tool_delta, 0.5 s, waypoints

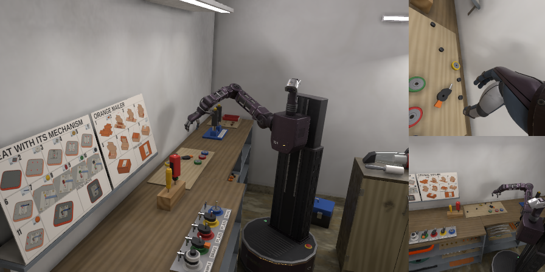R -51 602 1934, -9 97 22, -88 2 -47, 51, tips 13 8 105, 20 71 106, 5 72 106, -9 34 55, -18 33 50. Base. Camera 817, 1 32 95, 100 -4 0

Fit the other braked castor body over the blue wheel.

R452458572510516481500t500500500i500500500m500500500r500500500l500500500 B500500500
